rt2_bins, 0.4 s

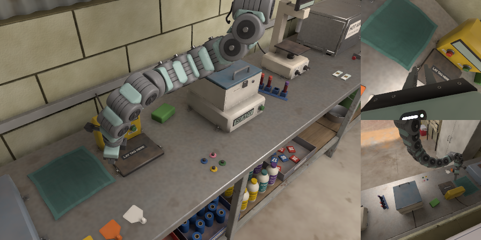R 625 22 100, 12 -35 -93, -31 -90 30, 22. Base. Camera 600 762 855, -24 -73 -64, -95 31 0

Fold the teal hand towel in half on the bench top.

0 128 128 128 128 128 128 204 204 110 134
